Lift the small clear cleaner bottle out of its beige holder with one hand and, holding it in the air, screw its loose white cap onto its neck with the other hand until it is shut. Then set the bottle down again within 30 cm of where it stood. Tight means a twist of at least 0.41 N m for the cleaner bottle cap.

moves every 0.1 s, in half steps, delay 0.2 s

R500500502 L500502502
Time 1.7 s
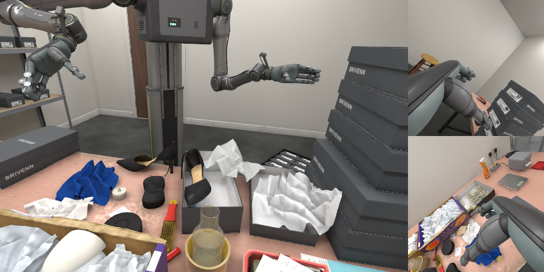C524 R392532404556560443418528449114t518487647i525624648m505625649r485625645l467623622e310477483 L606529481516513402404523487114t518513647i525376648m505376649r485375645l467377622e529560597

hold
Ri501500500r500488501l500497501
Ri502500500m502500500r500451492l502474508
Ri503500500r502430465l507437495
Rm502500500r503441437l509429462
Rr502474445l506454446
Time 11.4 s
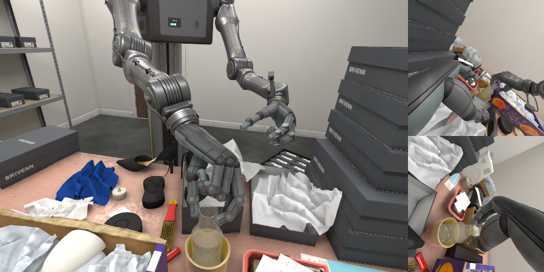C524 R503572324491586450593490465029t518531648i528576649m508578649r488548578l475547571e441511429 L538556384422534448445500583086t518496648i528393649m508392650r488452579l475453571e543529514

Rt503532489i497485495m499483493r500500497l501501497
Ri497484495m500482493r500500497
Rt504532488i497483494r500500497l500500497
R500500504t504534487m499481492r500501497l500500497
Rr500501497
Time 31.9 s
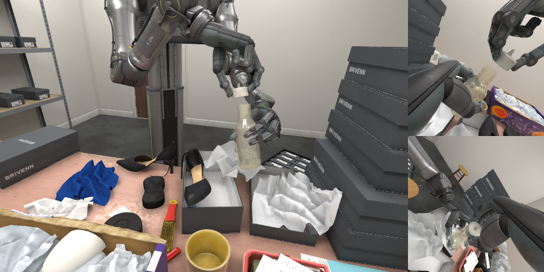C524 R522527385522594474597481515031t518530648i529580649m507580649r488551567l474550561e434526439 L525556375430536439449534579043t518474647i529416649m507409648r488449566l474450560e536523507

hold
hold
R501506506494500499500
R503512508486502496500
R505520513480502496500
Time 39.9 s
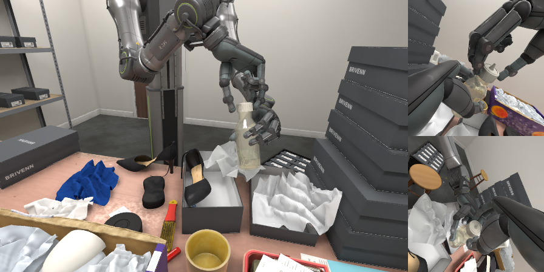C524 R525537383515594469588501548049t518522648i529589649m508589649r488548579l474546571e442522438 L525556375430536439449534579043t517474647i528417649m507409648r488449566l474450560e536522507

R498498504500490504500
Rt500503500i500498500m500498500
Rt500505500i500495500m500496500 Lt504460487
Rm500496500
Rt500504500i500495500m500496500
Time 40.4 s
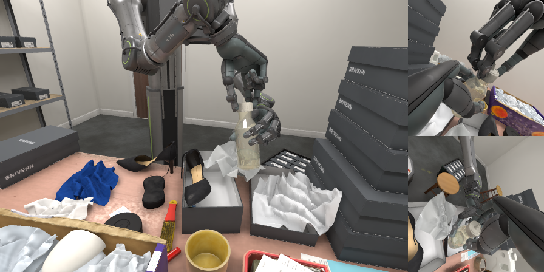C524 R525536383516594470574508567046t518524648i529588649m508588649r488548579l474546571e447514433 L525556375430536439449534579043t517474647i528417649m507409648r488449566l474450560e536523507

Rt500504500i500495500m500496500
Rt499504500i499500500m500496500
Rt499504500m500501500
Rt500509498i499494499m500496499r500500499
Rt502522494i499485497m499488496r500500496l501501498
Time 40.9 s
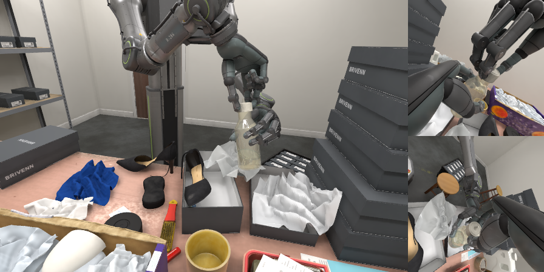C524 R525536383516594470574508567036t518529648i528584649m508583649r488548579l474546571e447514433 L525556375430536439449534579043t518474647i528417649m507409648r488449566l474450560e536522507

Rt503528491i498482496m499484495l501501497
R500500502500510496500t503528491r500500496
R500500502507544487500t503530489i498482495m500484494r500500497l501501497
R500502502513580475500t503531489r500500497l501501497
R498502502518604468500t503532489i498481495r500500497
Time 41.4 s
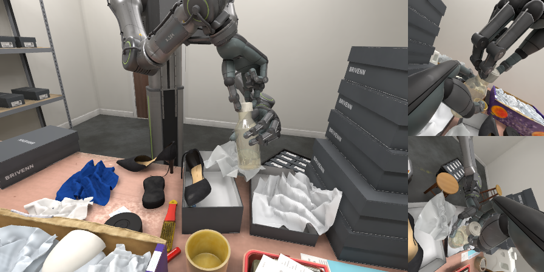C524 R525536383516594470576507564032t518532648i528581649m507581649r488548574l475547568e447514434 L525556375430536439449534579043t518474647i528416649m507409648r488449566l474450560e536522507

R498500502518610464500t504537486i496479494m499481493r500501497l500500497
R498500502516612464500t505540484i496478493m499479492r500501497
R500500502516612464500r500501497l500500497
R500502502516610464500m499480492r499501497l500501498
R498500502516608466500
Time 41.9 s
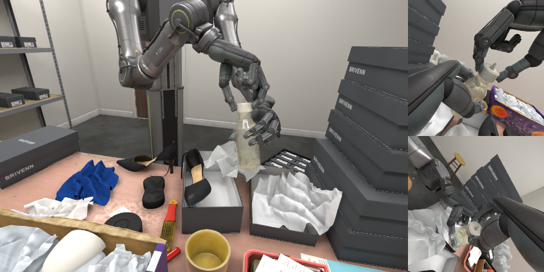C524 R525537383516594471598482495031t518532648i529581649m507581649r489549570l475548563e439529444 L525556375430537439449533579043t518474647i528416649m507410648r488449566l474450560e536522506

R498500502516606468500
R498500502515604470500r500502499l500501499
R500500502513592473500
R500500502506560483500
Rt510540484
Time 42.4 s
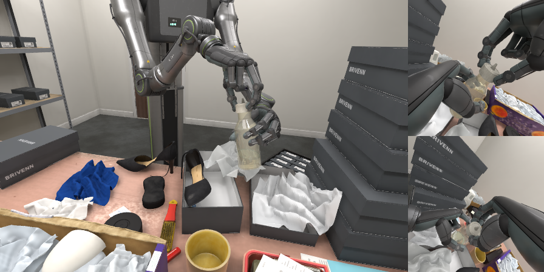C524 R525537383517594472559467427031t515532648i529580649m507581649r488551567l474549561e446540464 L525556375429537439449533579042t518473647i528417649m507410648r488449566l474450560e536522506

R496502502498510500500t513540483
hold
Rt515541483m499479491
hold
R498500502502512498500
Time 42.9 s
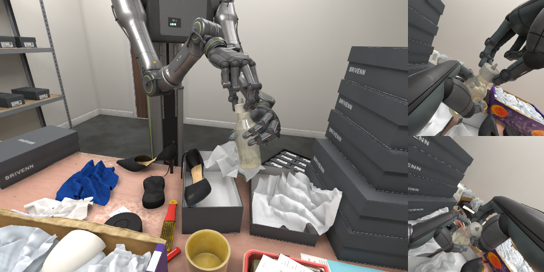C524 R525537383517594470543466416030t512532647i529579649m508582649r488551567l474550561e452541470 L525556375429537440450534580042t518474647i528417649m507410648r488449566l474450560e536522506

R498500500507534491500t515541483
R498500502510548485500
R500500502507540489500t516541483
hold
R498500502500510500500t518541483m498478491
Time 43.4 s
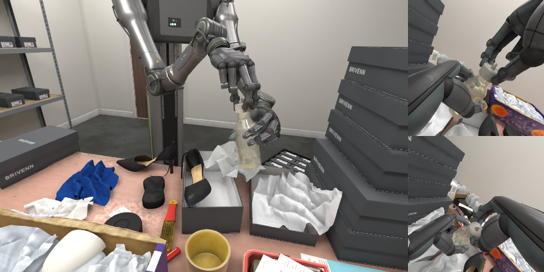C524 R525537383517594471526467409030t512532647i530579649m508582649r488551567l474550561e455541472 L525556375429537440450534580042t518474647i528417649m507411648r488448567l474450560e536522506

hold
Rt519542483
hold
Rt513526492i497488496m499487495 L505498507498496502500
Rt502505499i499498499m500498499
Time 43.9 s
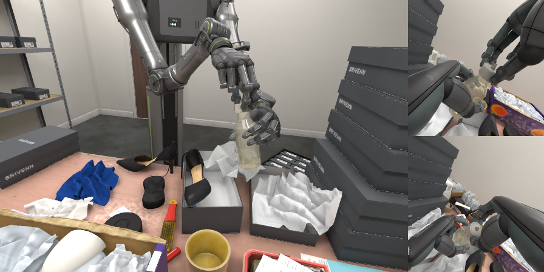C524 R525536383516594470521467408030t512532647i530579649m507582649r488551567l474550561e458540474 L525556375429538440451534580041t518474647i528417649m507411648r488448567l474450560e536521506

Rt499500500i500501500m500501500
Rt500499500
Ri500501500m500501500
Rt501500500
Rt500497500i499503500m500504500 L500498504
